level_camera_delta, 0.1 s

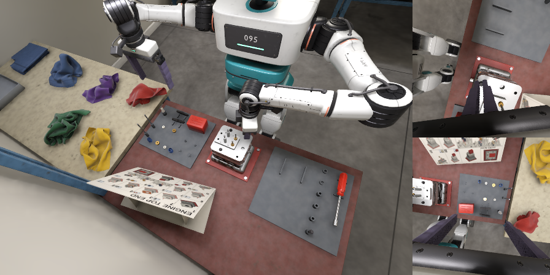R -273 508 536, 0 100 0, -88 0 48, 128. L 64 701 372, -1 100 0, -6 0 -100, 9. Base. Camera 866, -13 88 47, 99 15 0

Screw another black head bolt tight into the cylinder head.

R501500500 L502500499499560499491 B500500500
